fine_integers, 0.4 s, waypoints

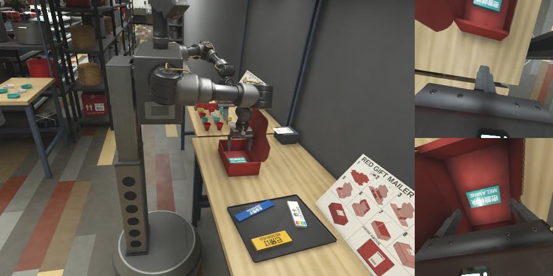R 458 24 95, 2 0 -100, -100 -3 -2, 105. L 428 266 162, 1 -34 -94, -100 -3 0, 0. Base. Camera 77 -1100 787, 15 86 -48, 99 -14 6
45814,2369,9516,-22469,21810,-192,10513,42762,26622,16211,20643,-20008,3622,0,0,0,0

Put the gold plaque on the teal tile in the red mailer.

45809,-7184,12572,-23964,20289,-124,6613,42762,26593,16224,20651,-20014,3623,0,-2,0,-3
